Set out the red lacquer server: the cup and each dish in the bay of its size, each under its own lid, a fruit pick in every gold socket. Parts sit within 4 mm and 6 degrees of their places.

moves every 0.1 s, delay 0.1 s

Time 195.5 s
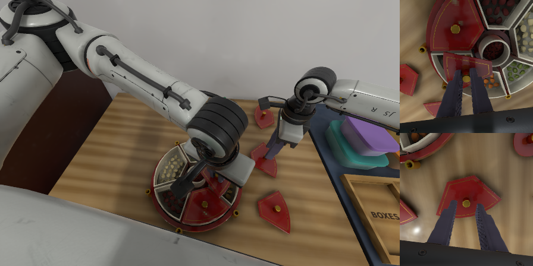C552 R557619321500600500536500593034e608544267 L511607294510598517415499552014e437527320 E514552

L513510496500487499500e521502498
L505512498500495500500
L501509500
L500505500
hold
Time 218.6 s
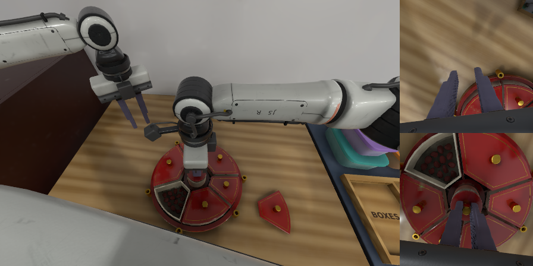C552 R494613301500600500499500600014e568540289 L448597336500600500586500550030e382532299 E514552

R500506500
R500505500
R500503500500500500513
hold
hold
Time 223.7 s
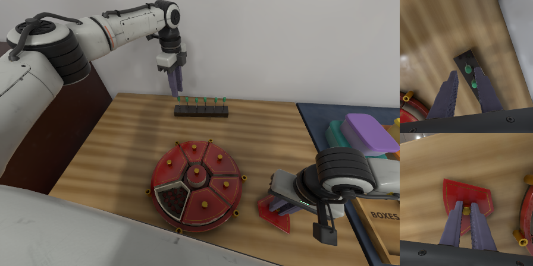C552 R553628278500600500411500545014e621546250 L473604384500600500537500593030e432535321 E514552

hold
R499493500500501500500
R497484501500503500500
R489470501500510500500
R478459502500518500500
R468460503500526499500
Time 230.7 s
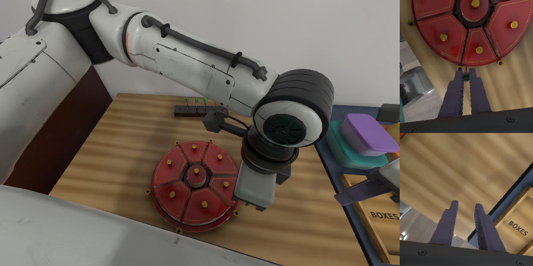C552 R582598278499600500592500539030e631538220 L521600277500600501537499593011e457524316 E514552

L505515488
R500500500 L502508496
hold
hold
hold
L500501500500500501500
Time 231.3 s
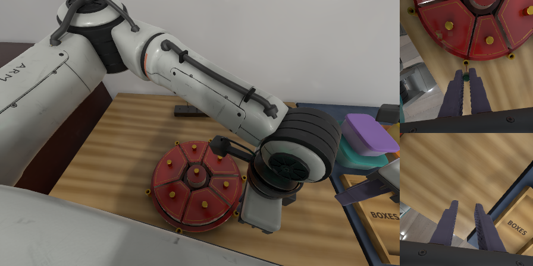C552 R583598278500600500592500539030e631538221 L522604274501600500537500593011e460526316 E514552

L500503499
L501507499501500502500
L501510499501500502500
L501511499501500501500
L501512499501500501500
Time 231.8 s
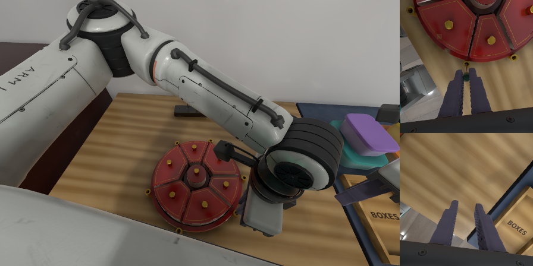C552 R583598278500600500592500539030e630538221 L523608274498600501537500593011e463528315 E514552

L501511500
L501509500
L500507500
L500504499500500500516
hold
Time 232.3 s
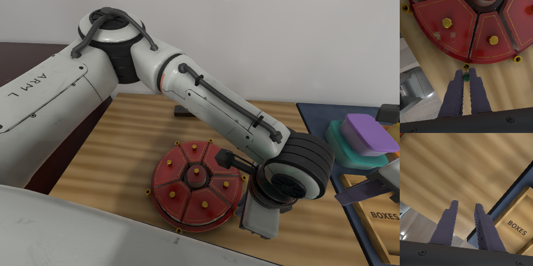C552 R583598278500600500592500539030e631538221 L523613274497600502537500593011e465530315 E514552

L501500500
hold
L500500500
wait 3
L500499500
L500496500
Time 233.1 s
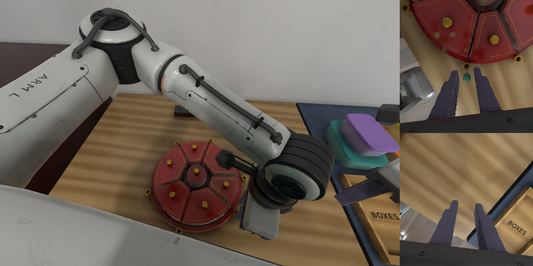C552 R583598278500600500592500539030e631538221 L523613273497600502537500593027e465530315 E514552

L500492500
L500486501
L499481503
L495483511500502500500
L491490523500503501504
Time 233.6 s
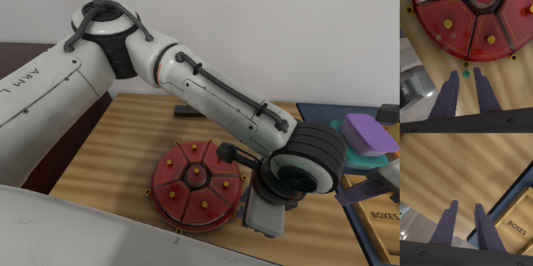C552 R583598278500600500592500539030e630538221 L523607274497600502537499593027e464527315 E514552

L486496539500504502500e472496508
L481499551501505502500
L479500557501505502500
L478500559501506503500
L478500560502506503500
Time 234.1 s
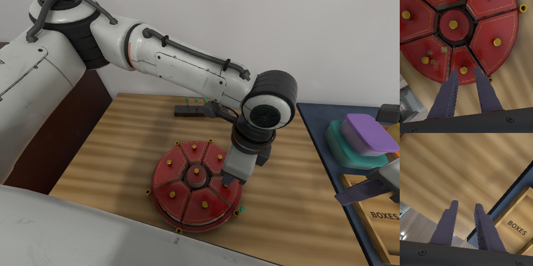C552 R583598278500600500592500539030e631538220 L513604300494600503545500589031e444527319 E514552

L477500561502506502500e476498501
L477500561502506502500
L478500560502506502500
L478500560502507503500
L478500561503507503500
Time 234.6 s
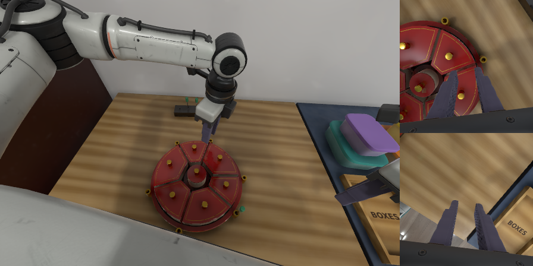C552 R583598278500600500592500539030e631538221 L502604330491599505555500584031e434527320 E514552

L478500560503506502500
L478500560503506502500e500501500
L479499561503506502500e508501501
L480499560503506502500e512504501
L482500553503506502500
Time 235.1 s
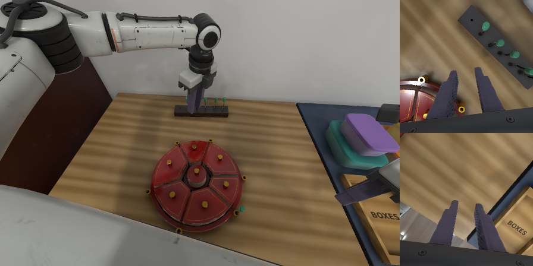C552 R583598278500600500592500539030e631538221 L489604364487599510564501577031e434529320 E514552

L485500544502505501500
L492499528502503501500
L497500514
L500500506502501500500
hold
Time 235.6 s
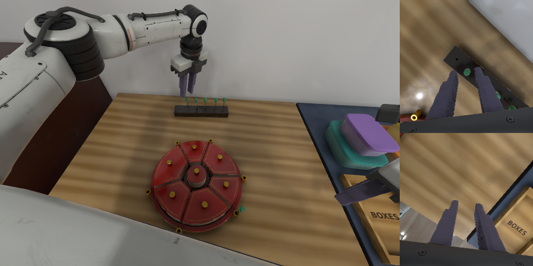C552 R583598278500600500592500539030e630538221 L482604384485598513569501572031e441532320 E514552

hold
hold
hold
L501503500
L501507500
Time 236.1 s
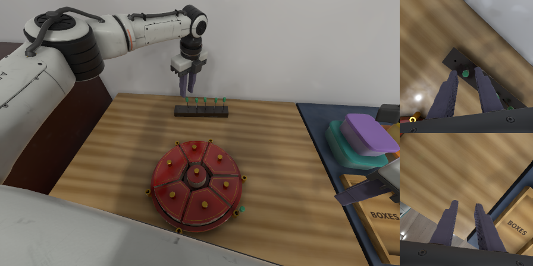C552 R583598278500600500592500539030e631538221 L482604385486598514570500572031e441532320 E514552

L501512500
L501515500
L501516500
L500514500
L500510500
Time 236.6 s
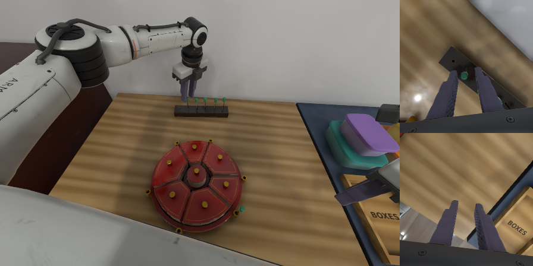C552 R583598278500600500592500539030e631538221 L483611385486598514570500572031e441536321 E514552

L500506500
hold
hold
L500500500500500500469
hold
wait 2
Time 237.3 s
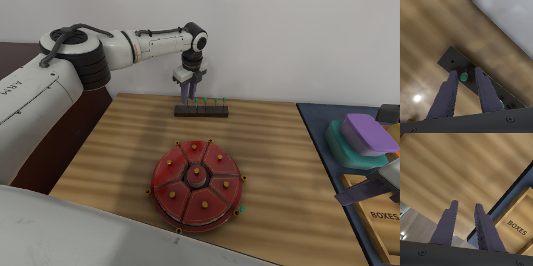C552 R583598278500600500592500539030e631538221 L483614385486598514570500572029e442538321 E514552

hold
hold
hold
hold
L500494500
L500487499
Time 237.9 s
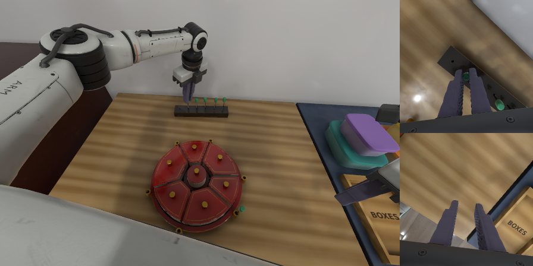C552 R583598278500600500592500539030e631538221 L483613384486598514570500572011e441537321 E514552

L502475497e497484499
L505468491e497478499
L512472479e494482499
L520484466e492489499
L526493456e496490499
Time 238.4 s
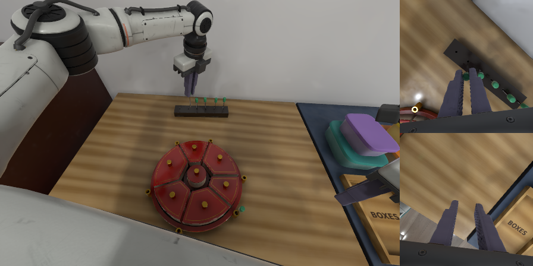C552 R583598278500600500592500539030e630538221 L487600378486598514570499572011e439529320 E514552

L530498449
L532500446500500501500
L533501445
L533501445
L533500446e522494497
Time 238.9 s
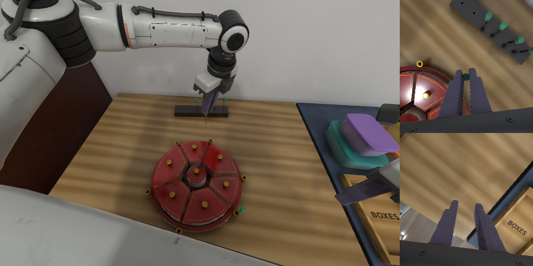C552 R583598278500600500592500539030e631538221 L506599346485598515570499572011e443525319 E514552

L532500446e526494496
L532500446e531496494
L532501446
L532501447
L530503450500500500500
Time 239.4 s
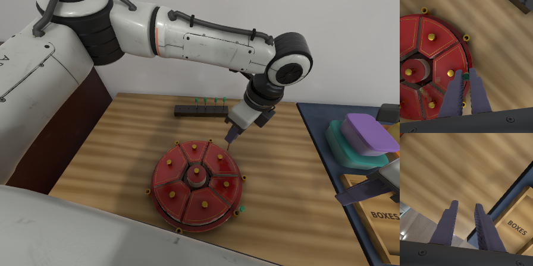C552 R583597278500600500592500539030e631538221 L523599316485598515570500572011e460523316 E514552

L526507455
L519510468
L511511482
L505508492
L502504498
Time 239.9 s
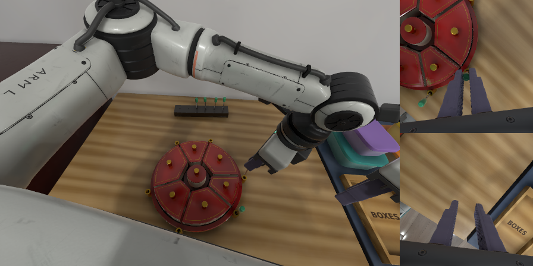C552 R583597278500600500592500539030e630538221 L532603301484598515570500572011e471526311 E514552

hold
hold
hold
L500502500501500501500
L500503499
L501506499502500502500
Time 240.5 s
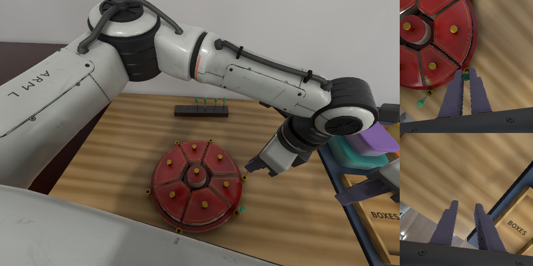C552 R583598278500600500592500539030e630538221 L532605300484597516570500572011e472526311 E514552

L501509499e508500496
L501512499501500501500
L501512499
L500511499
L501509499
